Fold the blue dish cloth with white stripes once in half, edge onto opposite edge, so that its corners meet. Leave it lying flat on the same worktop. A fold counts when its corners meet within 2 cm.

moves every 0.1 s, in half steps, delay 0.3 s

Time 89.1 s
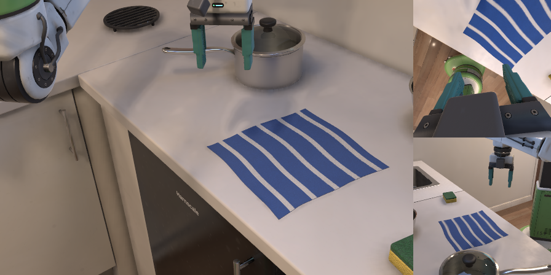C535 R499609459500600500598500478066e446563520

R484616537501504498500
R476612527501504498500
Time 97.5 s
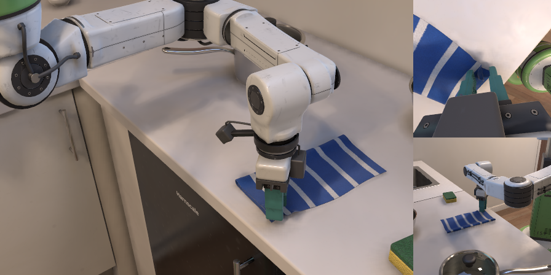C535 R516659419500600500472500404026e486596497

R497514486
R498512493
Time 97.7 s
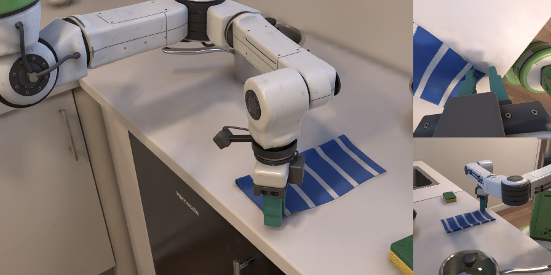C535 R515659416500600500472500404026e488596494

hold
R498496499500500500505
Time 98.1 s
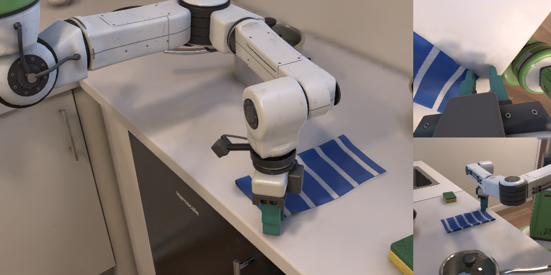C535 R514661413500600500472500404027e489598492

R488418493
R482402491500500500540
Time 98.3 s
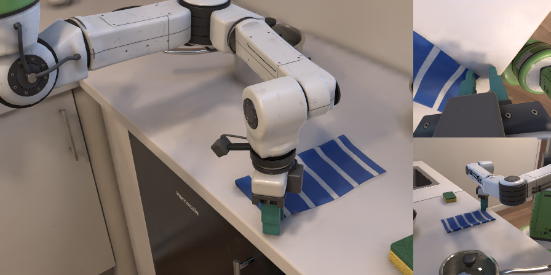C535 R514660413500600501472501404026e490598492

R478396489500500500540
R480408490500500500540e503436493
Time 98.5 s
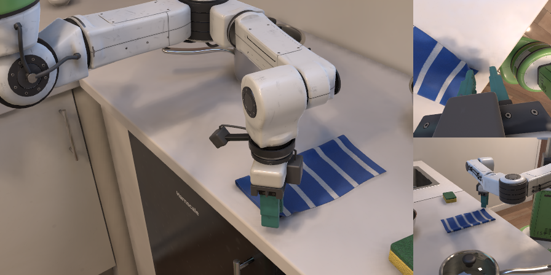C535 R514654413500600500472500404032e490596492

R484432492500500500540e500442494
R490460494e500466494
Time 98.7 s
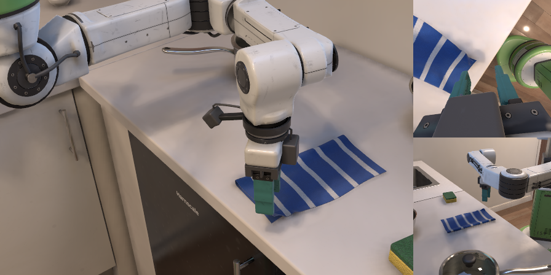C535 R511643412500600500472500404050e490590492

Re501494498
R500496500
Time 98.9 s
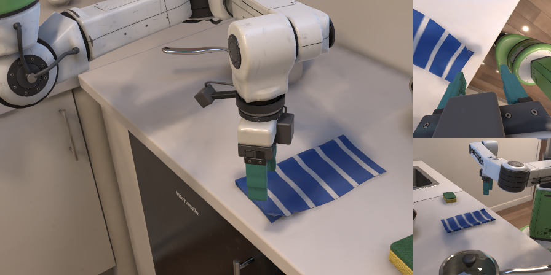C535 R510634411501600500472500404068e490584491

hold
hold
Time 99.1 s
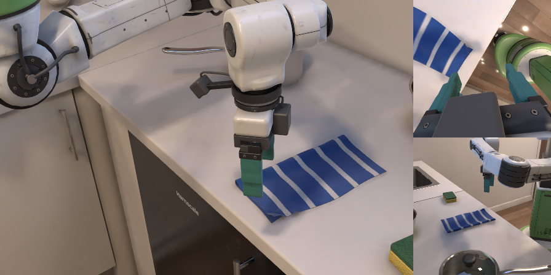C535 R509630410500600500472500404086e490580491

hold
hold
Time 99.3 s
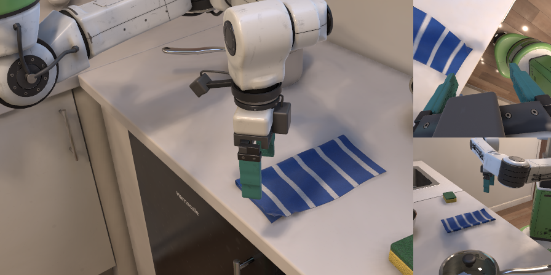C535 R509630410500600500472500404094e490580491

hold
hold
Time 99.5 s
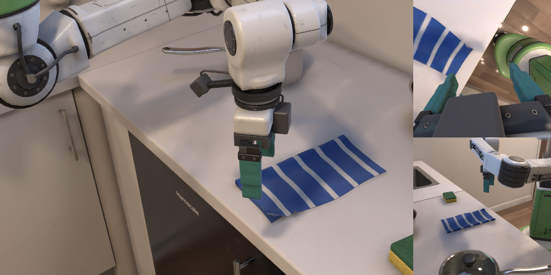C535 R509630410500600500472500404094e490580491

hold
hold
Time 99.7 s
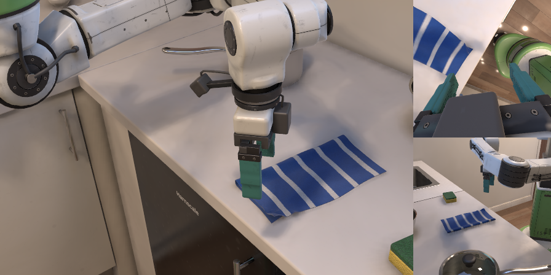C535 R509630410500600500472500404094e490580491

hold
hold
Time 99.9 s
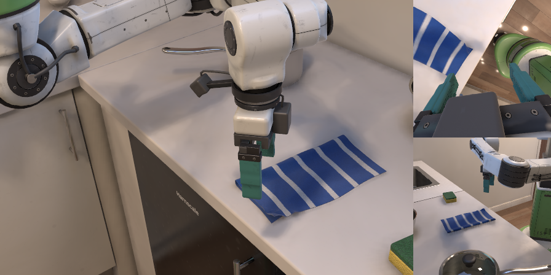C535 R509630410500600500472500404094e490580491

hold
hold
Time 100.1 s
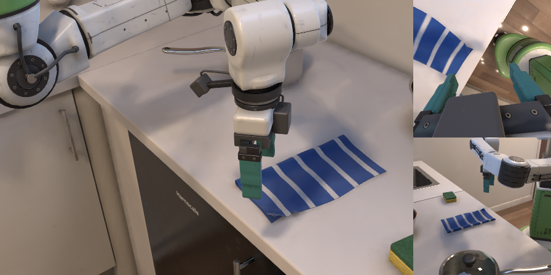C535 R509630410500600500472500404094e490580491

hold
hold
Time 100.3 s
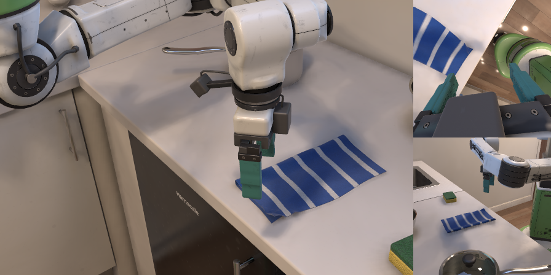C535 R509630410500600500472500404094e490580491

hold
hold
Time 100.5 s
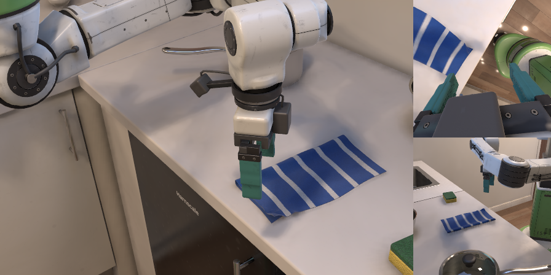C535 R509630410500600500472500404094e490580491

done
